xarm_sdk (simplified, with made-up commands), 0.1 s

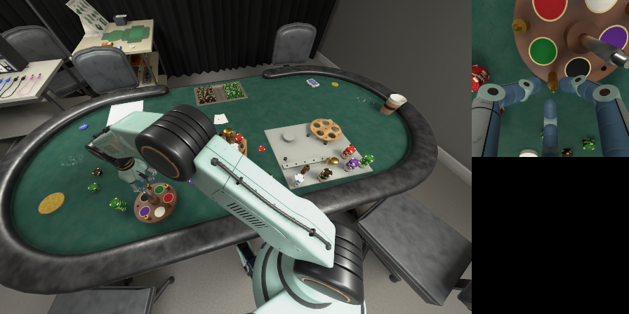R 467 401 859, 0 2 -100, -11 99 2, 25, tips 0 -21 146, 18 11 146, -18 10 146. Base. Camera 39 179 1477, 51 -25 -83, -44 -90 0
arm.set_servo_cartesian([467.2, 400.6, 858.6, 179.1, 0.2, -173.5])
arm.set_gripper_position(151)
arm.move_thumb(0.0, -20.7, 146.1)
arm.move_index(17.6, 10.5, 146.3)
arm.move_middle(-18.0, 10.4, 146.0)
base.move(0.0, 0.0, 0.0)

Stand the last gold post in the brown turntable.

arm.set_servo_cartesian([458.3, 366.0, 885.6, 179.1, 0.2, -176.5])
arm.set_gripper_position(156)
arm.move_thumb(0.0, -20.4, 146.0)
arm.move_index(18.1, 11.0, 146.9)
arm.move_middle(-18.1, 11.0, 146.3)
base.move(0.1, -0.1, 0.0)
